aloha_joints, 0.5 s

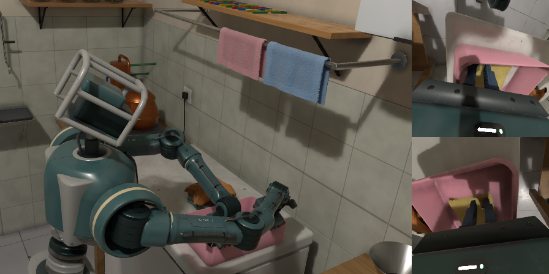R joints 78 18 -84 54 94 -70 -148, 614 -77 37, 7 34 -94, 2 -94 -34, 17. L joints 96 -18 -114 69 103 -88 84, 392 -88 37, -1 34 -94, 0 94 34, 17. Torso joints 394. Base. Camera -289 -1035 927, 51 77 -39, 85 -52 8
[1.672, -0.308, -1.993, 1.210, 1.803, -1.530, 1.459, 0.15, 1.366, 0.316, -1.468, 0.943, 1.644, -1.230, -2.576, 0.15, 0.394, 0.000, 0.000, 0.000]

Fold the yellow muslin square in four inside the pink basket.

[1.698, -0.283, -1.935, 1.234, 1.808, -1.502, 1.461, 0.15, 1.432, 0.340, -1.527, 1.004, 1.618, -1.263, -2.514, 0.15, 0.395, 0.000, 0.000, 0.000]
